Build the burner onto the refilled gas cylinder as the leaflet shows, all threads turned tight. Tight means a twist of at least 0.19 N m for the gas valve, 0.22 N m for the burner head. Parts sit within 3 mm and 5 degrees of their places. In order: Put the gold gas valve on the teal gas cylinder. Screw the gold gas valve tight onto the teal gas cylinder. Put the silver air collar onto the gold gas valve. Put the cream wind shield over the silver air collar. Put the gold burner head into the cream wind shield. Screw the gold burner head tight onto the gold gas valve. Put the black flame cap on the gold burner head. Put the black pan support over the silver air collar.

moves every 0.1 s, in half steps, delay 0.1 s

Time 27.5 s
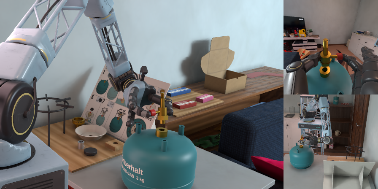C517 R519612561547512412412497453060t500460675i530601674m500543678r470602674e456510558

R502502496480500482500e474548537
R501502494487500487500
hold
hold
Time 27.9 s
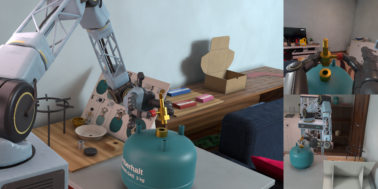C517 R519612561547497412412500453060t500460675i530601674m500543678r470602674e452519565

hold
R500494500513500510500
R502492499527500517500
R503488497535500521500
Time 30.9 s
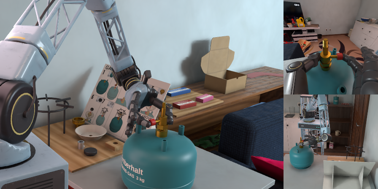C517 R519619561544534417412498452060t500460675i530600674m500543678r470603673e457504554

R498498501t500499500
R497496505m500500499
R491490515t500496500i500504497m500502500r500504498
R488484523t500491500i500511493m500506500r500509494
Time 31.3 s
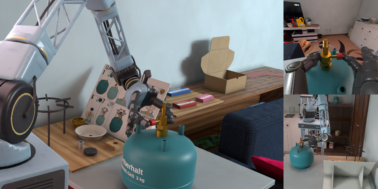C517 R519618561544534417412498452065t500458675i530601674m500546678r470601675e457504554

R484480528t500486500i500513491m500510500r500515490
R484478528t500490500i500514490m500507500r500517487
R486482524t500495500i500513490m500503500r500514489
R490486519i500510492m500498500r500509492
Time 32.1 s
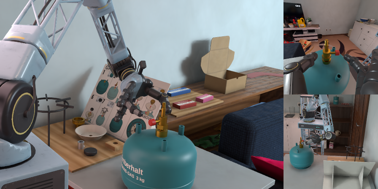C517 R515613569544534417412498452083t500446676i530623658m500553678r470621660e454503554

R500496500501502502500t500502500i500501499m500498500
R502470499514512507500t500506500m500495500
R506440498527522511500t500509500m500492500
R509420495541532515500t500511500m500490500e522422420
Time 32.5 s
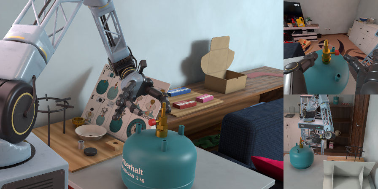C517 R515612569543535417412498453082t500446676i530624657m500552678r470624657e455501552

R509418492548540515500t500512500m500488500
R511420491553544514500t500512500m500488500
R515428487554544510500t500502500m500497499
R522442479552542507500t500510498i500497503m500485496r500495504
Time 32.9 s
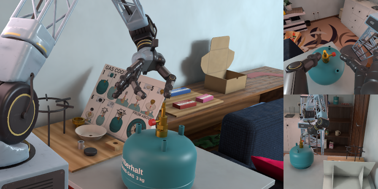C517 R516595569516566426402500479055t500460676i530624657m500538678r470625657e459485535

R527462473551540502500t500502500i500501500m500498500r500500501
R528500472551540499500t500504500m500497501
R526534471554540497500t500508499i500498502m500491499r500499501
R519558479555542491500t500500501i500499500m500500501r500501499
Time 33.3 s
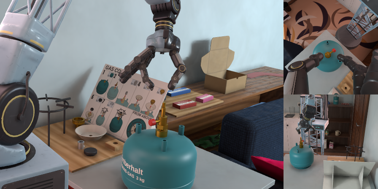C517 R520589565497588453400501507044t500465675i530625657m500532677r470623658e461473515

R512568483554542487500t500503500i500499500m500495499
R504576486550538485500t500498501i500502498m500505501
R501582492541532484500r500501499
R501576494525520490500m500504501
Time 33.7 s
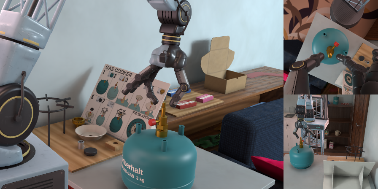C517 R523603562496599488407500536037t500468675i530623657m500528677r470624657e461467502

R499562498512508495500e510508512
R500538500
hold
hold
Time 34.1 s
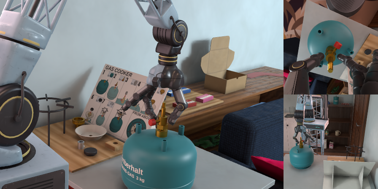C517 R523615562500600500410500545041t500467676i530625656m500531678r470624657e462468503

hold
Rt500502500m500498500
Rt500505500m500495500
hold
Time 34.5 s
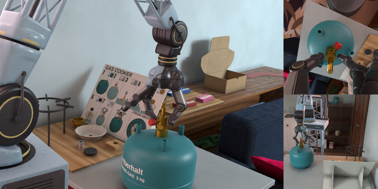C517 R523615562500600500410500544041t500467676i530625656m500531678r470624657e462467503

Rt500505500m500495500
Rt500505500m500495500
Rt500505500m500495500
Rt500500501m500495500
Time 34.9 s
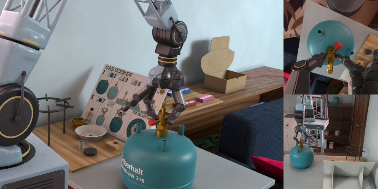C517 R523615562500600500410500544029t500473676i530625656m500525678r470624657e462467503

Rt500502499m500497499
Rt500508497i500495504m500489496r500496503
Rt500514495i500493506m500481493r500493506
R500500500500504500500t500515495i500493506m500479492r500492506
R500500500500524500500t500515495i500492506m500479492r500492506
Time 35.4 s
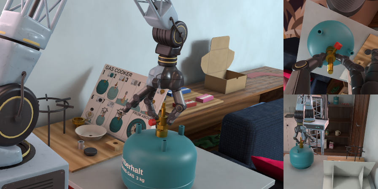C517 R523616562500600500410500544024t500474676i530620661m500522678r470620660e462467503

R500500500500550500500i500492506r500492506
R500498500500574500500i500492506r500492505
R500498500500588500500i500492505m500479492r500492505
R500500500500594500500i500492505r500492505
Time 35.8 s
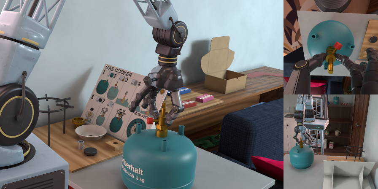C517 R523616562500600500435500576024t500475676i530611667m500522678r470610667e460468504

R500498500500596500500i500492505r500493504e476504525
R502498499500598500500i500492505r500493504
R502498499502598499500i500492504r500493504
R502498499502598499500
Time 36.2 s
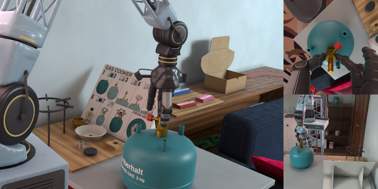C517 R523616562500600500499500600024t500475676i530601673m500522678r470602672e456468509

R502498499500598500500i500496502r500494503
R502500499500598500500i500497501e473508530
R502498499500598500500
R502498499500600500500
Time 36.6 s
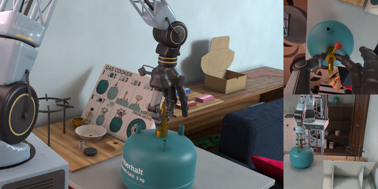C517 R523616562500600500565500576024t500475676i530596676m500522678r470596676e451469514

R503498497500600500500
R502498496500598500500
R502498496500598500500e470514533
R502498496500598500500
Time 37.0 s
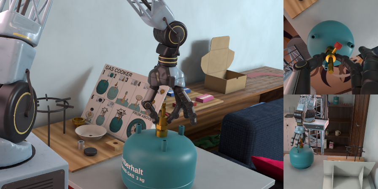C517 R523616562500600500599500515024t500475676i530595676m500522678r470595676e446471520

R500498497500598500500
R500498497500600500500
R499498496500602500500e465520539
R499498496500602500500
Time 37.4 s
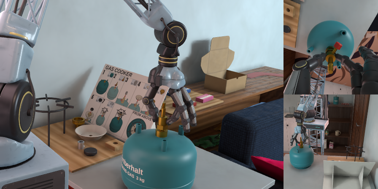C517 R523616562500600500584500446024t500475676i530595676m500522678r470595676e440475526

R499498496500602500500
R499498496500602500500
R499498496500604500500e461534547
R497498497500602500500
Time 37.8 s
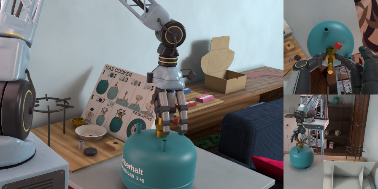C517 R523616562500600500526500403024t500475676i530595676m500522678r470595676e433480535

R497498497500600500500
R497498497500600500500
R499498498500598500500e466546546
R497498500500598500500
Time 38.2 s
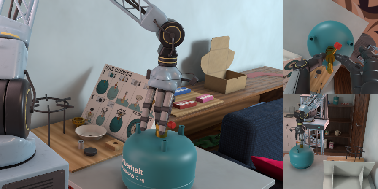C517 R523616562500600500454500411024t500474676i530595676m500521678r470595676e425487544

R499498498500586500500
R499498498501570502500
R499498498501544502500
R499498498500518500500
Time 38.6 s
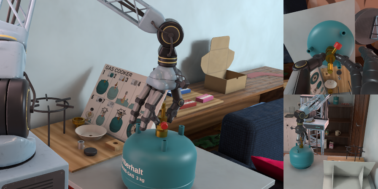C517 R523616562500600500416500446024t500474676i530595676m500522678r470595676e420496552

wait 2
R500496500t500511497m500485495
Rt500503499m500496499
R500494500t500499500m500501500
R500492500
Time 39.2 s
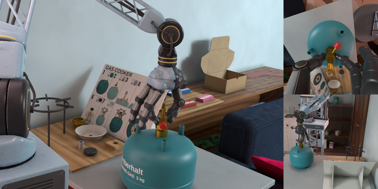C517 R523616562500600500412500453025t500474676i530595676m500522678r470595676e419497553

R500486500500494500500t500499500
R500480500500486500500m500500499
R502476499500472500500t500497500m500503500e500482484
R500476497500458500500t500492499i500511494m500508499r500511495
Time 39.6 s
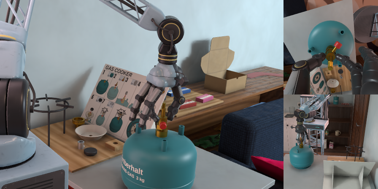C517 R523613562500600500414500449028t500472676i530595676m500524678r470595676e419495552

R500482500500438500500t500494500i500520489m500508500r500520489
R500486500500422500500i500520488m500505500r500520488
R502490499500410500500t500499500i500518488r500516489
R502496499499404498500i500512491r500511491
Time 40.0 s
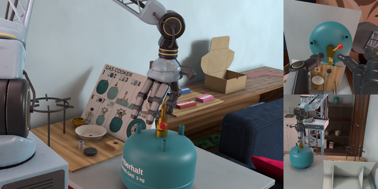C517 R523609562500600500442500418041t500467676i530612667m500531678r470612667e421488545

R502500499499400498500i500508494r500508494e530464457
R500500500500400500500i500504497r500505496
R500500500498400501500
R502498499500402500500
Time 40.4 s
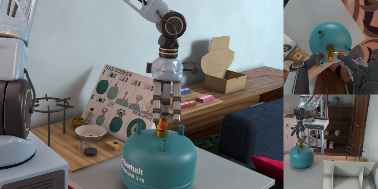C517 R523609562500600500510500400042t500466676i530624658m500531678r470624658e428480535

R500498500500402500500i500501499
R500498500500402500500i500502498e531476462
R500500500500400500500
R501500502500400500500
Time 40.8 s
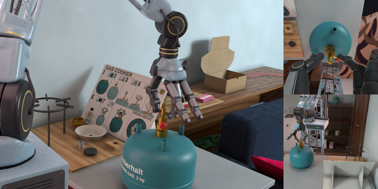C517 R523609562500600500573500432042t500466676i530623659m500531678r470624657e435474526

R500500500500402500500
R500498500500402500500i500503497
R498500501500400500500e523490471
R500500500500402500500
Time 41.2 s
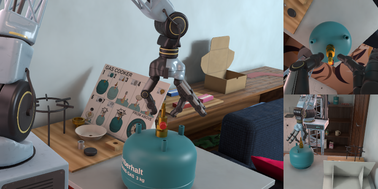C517 R523609562500600500600500497042t500466676i530623659m500531678r470624657e442470519

R500500500500404500500
R500498500500406500500
R500500500500406500500
R498500501500406500500
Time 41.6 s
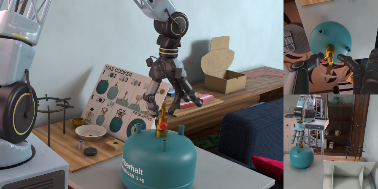C517 R523609562500600500578500563042t500466676i530622659m500531678r470624657e447468513

R500500500500406500500
R499498498500406500500e516496485
R499500498499404498500
R498500501499404498500
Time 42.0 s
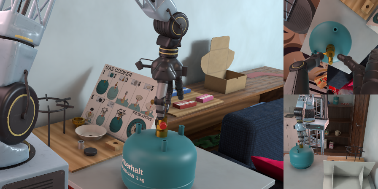C517 R523609562500600500529500596042t500466676i530622659m500531678r470624657e451467508

R500500500498406501500
R502500499498406501500
R499500498500406500500
R499498498500406500500
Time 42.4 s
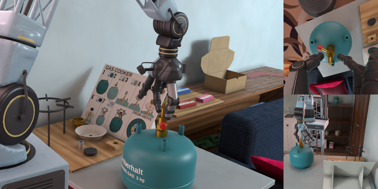C517 R523609562500600500453500588042t500466676i530622659m500531678r470624657e455466505

R499500498500406500500
R500502500500404500500e514498486
R499500498500404500500
R499508498500408500500
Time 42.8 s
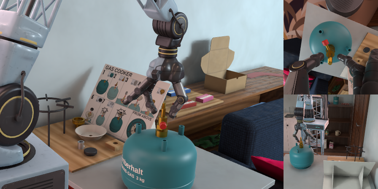C517 R523609562500600500408500539042t500466676i530622659m500531678r470624657e459466500

R502522499500412500500
R500530500500424500500
R500528500500440500500
R499520498500458500500
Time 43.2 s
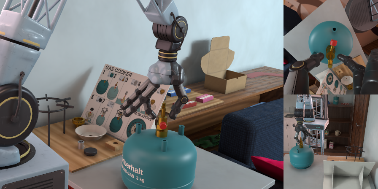C517 R523613562500600500403500477042t500466676i530622659m500531678r470624657e463466499

R500514500500472500500
R498508501500486500500
hold
R502500499500500500500
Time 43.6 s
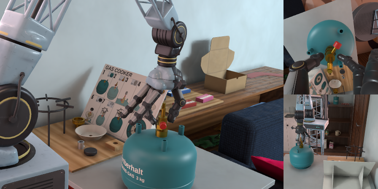C517 R523616562500600500411500455042t500466676i530622659m500531678r470624657e466468499

hold
Rt500501500i500502498
Rt500504500m500496500
Rt500505500
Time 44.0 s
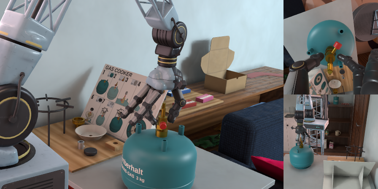C517 R523616562500600500411500455041t500467676i530622659m500531678r470624657e467468499

Rt500505500m500495500
Rt500505500m500495500
Rt500505500m500496500
Rt500502500m500495500
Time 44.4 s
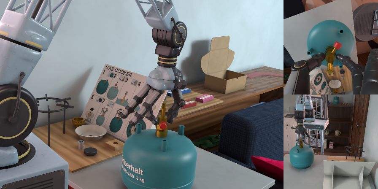C517 R523616562500600500411500455030t500472676i530621660m500525678r470624657e467468499

R499500498t500499500m500496500
Rt500499500m500499500
Rt500506498i500502498m500495498
Rt500513496i500499501m500487495r500496503
Rt500517494i500495504m500480492r500492507
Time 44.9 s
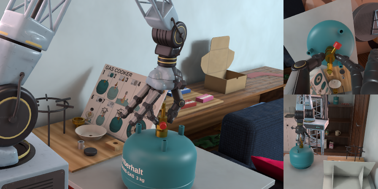C517 R523616562500600500411500455027t500472676i530621660m500522678r470624657e466467499

Ri500493506r500492506
R499498498500518500500i500492506r500492506
R500498500500544500500t500515495i500492506r500492506e485500513
R500498500500568500500i500493505r500492505
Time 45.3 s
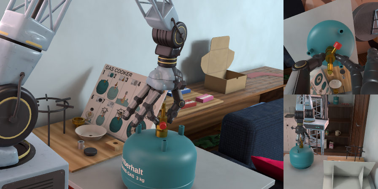C517 R523616562500600500409500459024t500474675i530614666m500521677r470615665e466468499

R500498500500586500500r500492505
R500498500500594500500i500498501r500492505
R500498500500596500500r500492505
R500498500500596500500i500499500r500492504e475500523
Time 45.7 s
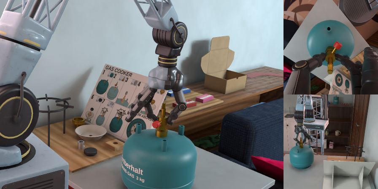C517 R523616562500600500401500515024t500474675i530608671m500522677r470606671e463468503

R500498500502596499500i500496502r500495502
R498498501502596499500i500495503r500497501
R500498500500596500500i500494503r500496502
R500498500500596500500
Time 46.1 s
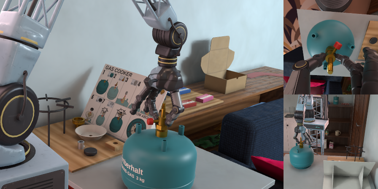C517 R523616562500600500427500568024t500475675i530605671m500522677r470598675e458468507

R500498500500596500500
R500498500500596500500i500496502e473506527
R500498500500596500500
R500498500500596500500
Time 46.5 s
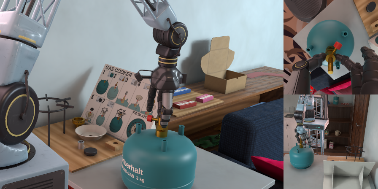C517 R523616562500600500497500600024t500475675i530599674m500522677r470595677e454469512

R500498500500598500500
R500498500500600500500e471508531
R500498500500600500500
R500498500500600500500
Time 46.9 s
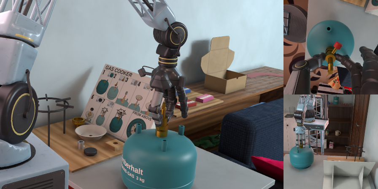C517 R523616562500600500563500578024t500475675i530597676m500522677r470595677e449471518

R500498500500600500500
R500498500500600500500e465516534
R500498500500600500500
R500498500500600500500
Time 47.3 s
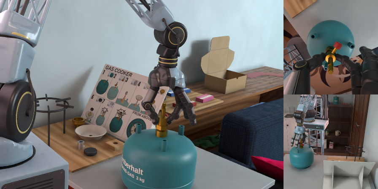C517 R523616562500600500599500516024t500475675i530597676m500522677r470595677e443473524

R500498500500600500500
R500498500500600500500e463524540
R500498500500600500500
R500498500500600500500
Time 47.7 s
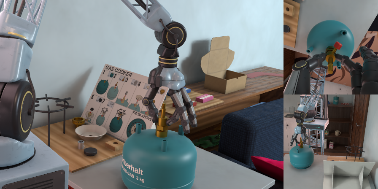C517 R523617562500600500589500455024t500475675i530597676m500522677r470595677e436478532

R500498500502600499500e463530543
R500498500500600500500
R500498500500600500500
R500498500500598500500
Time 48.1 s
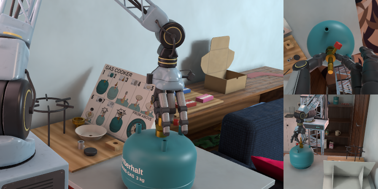C517 R523617562500600500528500404024t500475675i530597676m500522677r470595677e429484541

R499496498502598499500e464544545
R500496500500596500500
R500498500500596500500
R500498500500594500500
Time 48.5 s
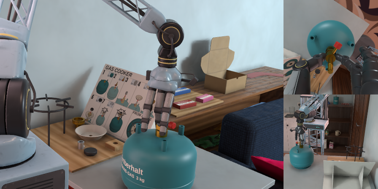C517 R523617562500600500458500409024t500475676i530597676m500522677r470595677e422493550

R500496500502582499500
R500496500502564499500e482534525
R500496500500538500500
hold
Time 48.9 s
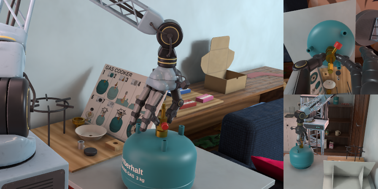C517 R523617562500600500415500448024t500475676i530597676m500522677r470595677e417502557

hold
Rt500512496i500499500m500482493
Rt500505499m500492498
R502494499t500499500i500501500m500500501
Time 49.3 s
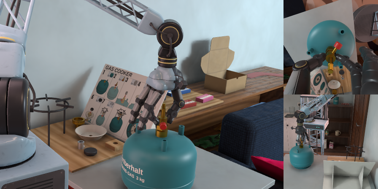C517 R523617562500600499412500453024t500475676i530596676m500522678r470595677e417503558

R502492499i500501500m500501500
R502486499500494500500
R499480498500486500500t500499500m500500499
R499476498500472500500t500497500m500501499
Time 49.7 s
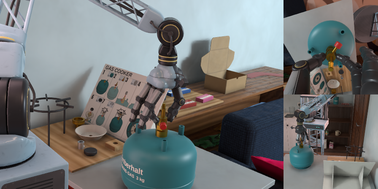C517 R523615562500600500413500451028t500474676i530597676m500525678r470595677e417502557

R502476499500458500500t500493500i500506497m500506500r500507497
R502480499500438500500t500493500i500515491r500517491
R502484499500422500500t500495500i500516490m500505500r500521487e517456460
R500490500500410500500t500498500i500515490r500518487e521454457
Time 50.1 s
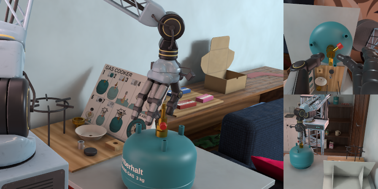C517 R523610562500600500436500423039t500468676i530606671m500529678r470606671e418495552

R500496500500404500500i500514489r500512491e527454454
R502498499500400500500i500511491m500501500r500509493
R502498499500400500500r500506495
R500498500500400500500i500504497
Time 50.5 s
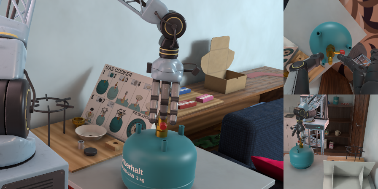C517 R524609562500600500501500400041t500467676i530622659m500531678r470622659e423486542

R500500500499400498500e530466457
R502500499499400498500r500501499
R500500500500402500500
R502498499500402500500
